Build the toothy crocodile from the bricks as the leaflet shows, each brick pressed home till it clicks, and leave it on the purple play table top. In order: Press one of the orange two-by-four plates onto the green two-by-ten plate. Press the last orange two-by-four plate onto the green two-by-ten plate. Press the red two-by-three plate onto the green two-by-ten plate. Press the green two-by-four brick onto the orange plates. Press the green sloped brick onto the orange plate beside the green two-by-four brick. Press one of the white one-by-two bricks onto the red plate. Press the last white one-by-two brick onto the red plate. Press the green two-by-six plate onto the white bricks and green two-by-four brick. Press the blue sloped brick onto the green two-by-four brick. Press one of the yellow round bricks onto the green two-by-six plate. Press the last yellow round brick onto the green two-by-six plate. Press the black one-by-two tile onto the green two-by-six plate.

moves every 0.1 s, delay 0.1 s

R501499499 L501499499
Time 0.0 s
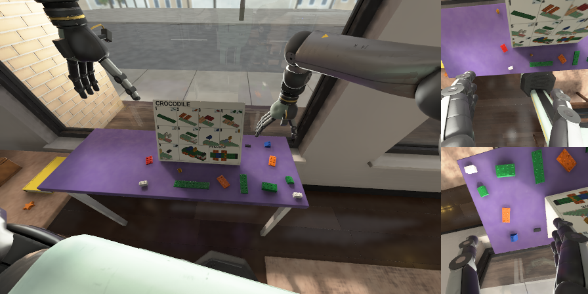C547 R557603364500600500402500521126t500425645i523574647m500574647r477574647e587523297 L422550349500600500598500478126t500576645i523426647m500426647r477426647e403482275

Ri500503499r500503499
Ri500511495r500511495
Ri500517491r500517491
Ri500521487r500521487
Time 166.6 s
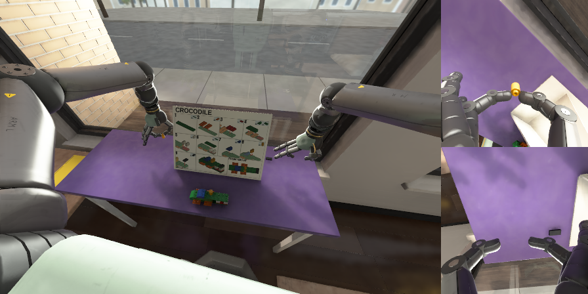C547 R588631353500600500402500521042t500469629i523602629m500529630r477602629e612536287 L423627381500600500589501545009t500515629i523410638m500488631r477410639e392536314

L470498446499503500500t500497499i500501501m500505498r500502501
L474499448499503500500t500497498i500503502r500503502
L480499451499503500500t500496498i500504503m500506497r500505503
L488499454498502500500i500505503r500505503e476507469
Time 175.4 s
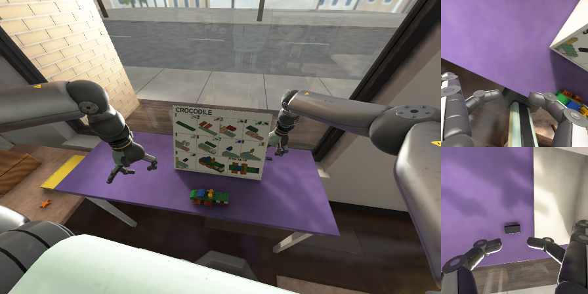C547 R562643370493600501402493517038t500471629i523600631m500527630r477603629e589547302 L424620328500600500597500526043t500531629i523403634m500470631r477398629e368536285

hold
L501499499i500496497
R501499498
hold
Li500496496
R501499499 L501499499
Li500496497
R500504498
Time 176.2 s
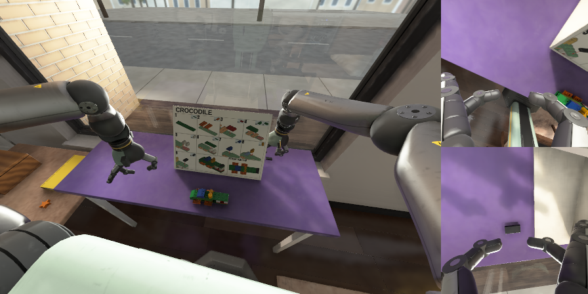C547 R563643370493600501402493517038t500471629i523600631m500527630r477603629e589547302 L424620328500600500597500526043t500531629i523401632m500470631r477398629e368536285

R500513497
R500518496501501500500 Li500499499
R500517497
R500511499t500504500i500502498m500497500
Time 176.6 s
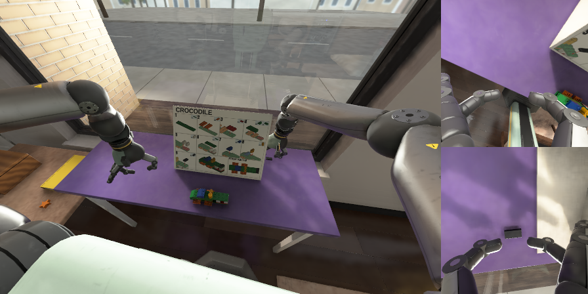C547 R562649369493600501402493518038t500471629i523600631m500527630r477603629e590551302 L424620328500600500597500526043t500531629i523397629m500470631r477398629e368536285

Rt500507500m500493500
R501500498t500511500m500490500
Rt500510500m500489500
Rt500508500m500495500
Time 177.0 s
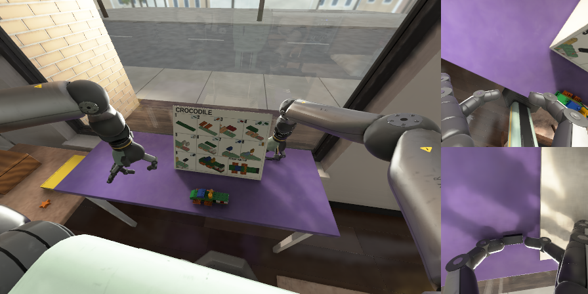C547 R563651369493600502402493518025t500478629i523600632m500521631r477603629e590552302 L424620328500600500597500526043t500531629i523398629m500470631r477398629e368536285

Rt500496499m500497498r500499501
Rt500496498i500500499m500496496r500495504
Ri500499501r500494505
R501499499t500501499i500498502m500495499r500494505
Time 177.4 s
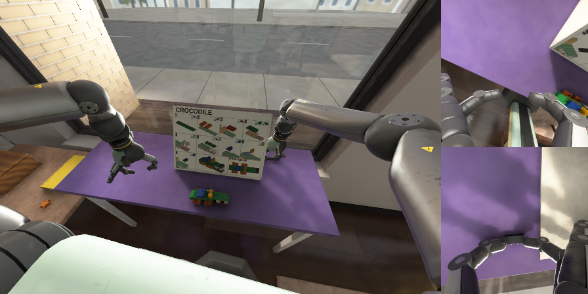C547 R562651369493600502402493518025t500476629i523598633m500519630r477600631e590552302 L424620328500600500597500526043t500531629i523398629m500470631r477398629e368536285

R501496499m500497500r500495504
R500492499i500499501r500494504
R500489499t500503499m500497499
R500488498r500496503
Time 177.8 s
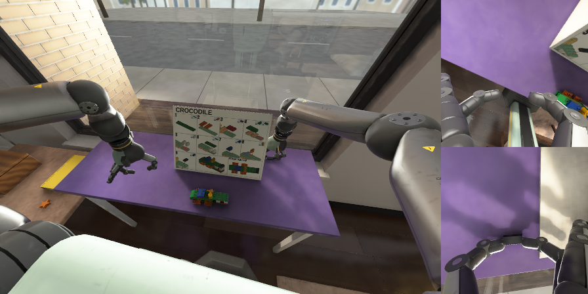C547 R562649369493600502402493518025t500476629i523597634m500519630r477593636e590550302 L424620328500600500597500526043t500531629i523398629m500470631r477398629e368536285

R501487498
R501489499
hold
hold
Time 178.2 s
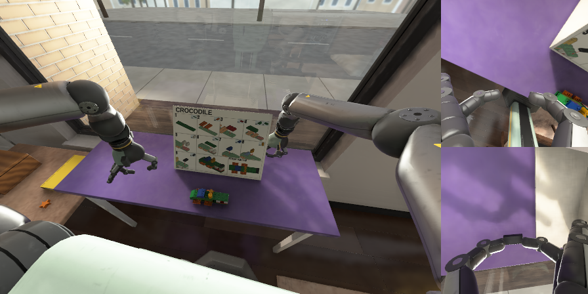C547 R563645369493600502402493518025t500476629i523596635m500519631r477591638e591548301 L424620328500600500597500526043t500531629i523398629m500470631r477398629e368536285

hold
hold
R502492501500499500500t500504499i500499501m500495498r500498501e495494502
R505485505500498500500i500497502r500497502
R512488514500495500500m500494498r500496503
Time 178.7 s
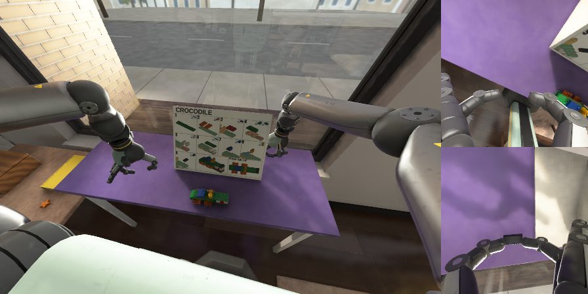C547 R563644369493600501402493518025t500476629i523596635m500519631r477590639e590547302 L424620328500600500597500526043t500531629i523398629m500470631r477398629e368536285

R519496521500493500500i500497502r500495503
R523501521500490500500i500496503r500497502
R525503516500487500500i500495503
R524501502501485499500r500499501
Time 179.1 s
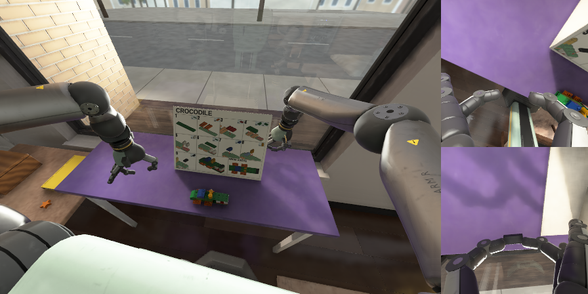C547 R571642378493600500400493505025t500476629i523592638m500519631r477586642e578550305 L424621328500600500597500526043t500531629i523398629m500470631r477398629e368536285

R521499485501484499500 L501498498
R519497467501483499500i500497502r500499500
R515496453500481500500i500496502r500501499e558484475
R506492446500479500500e557486469
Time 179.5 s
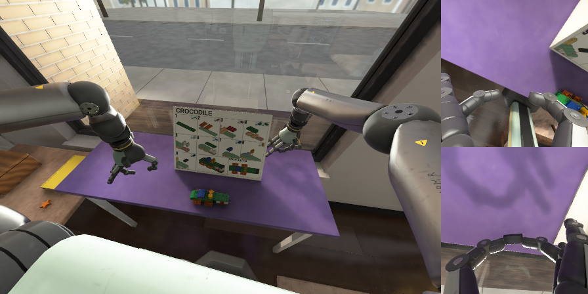C547 R580642370495600499402495479025t500476629i523587641m500519631r477584643e597544298 L425620328500600500597500526043t500531629i523398629m500470631r477398629e368536285

R496491442500478499500m500494497r500499500e546486470
R481490445500478500500i500498501e530486477
R468491450500479500500e516487485
R457492455500480500500r500498501
